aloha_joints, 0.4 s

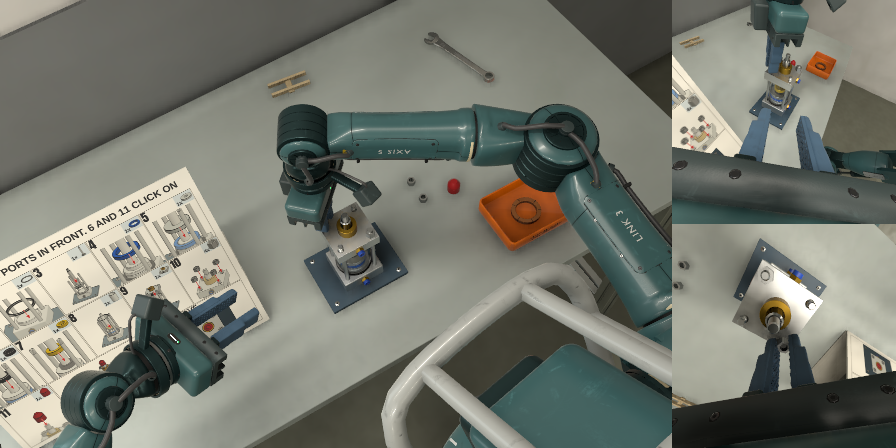R joints 98 6 -88 67 -84 95 -164, 515 14 159, 0 1 -100, -72 70 0, 12. L joints 89 81 -81 122 -49 44 -43, 418 180 228, 31 -83 -47, -94 -35 -1, 30. Torso joints 336. Base. Camera 43 138 1019, 46 -14 -88, -47 -88 -11
[1.549, 1.421, -1.421, 2.134, -0.857, 0.771, -0.755, 0.28, 1.707, 0.103, -1.529, 1.178, -1.465, 1.666, -2.855, 0.11, 0.336, 0.000, 0.000, 0.000]

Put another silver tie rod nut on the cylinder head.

[1.549, 1.420, -1.421, 2.133, -0.857, 0.771, -0.756, 0.28, 1.701, 0.104, -1.533, 1.180, -1.470, 1.660, -2.854, 0.00, 0.336, 0.000, 0.000, 0.000]
